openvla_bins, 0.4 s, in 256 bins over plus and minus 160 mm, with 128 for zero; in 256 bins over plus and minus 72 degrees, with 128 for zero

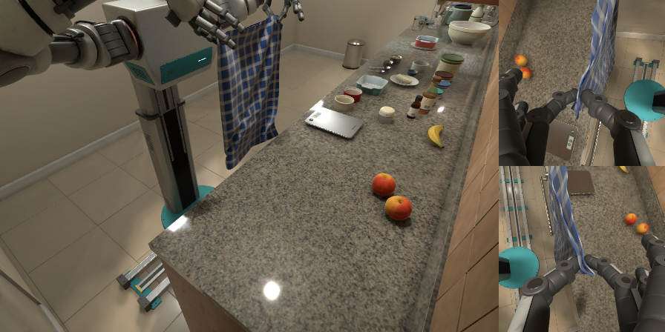R -83 -330 705, 59 41 69, 66 25 -71, 0, tips 0 -8 146, 23 78 145, 0 9 148, -23 77 145. L 86 -480 878, -7 100 2, -86 -7 50, 0, tips 0 7 146, 23 -77 145, 0 -10 148, -23 -78 145. Base. Camera 1569, 0 -76 -65

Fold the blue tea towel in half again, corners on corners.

126 119 121 128 128 128 0 128 128 128 128 128 128 128 128 128 128 128 128 127 119 121 128 128 128 0 128 128 128 128 128 128 128 128 128 128 128 128 128 128 128
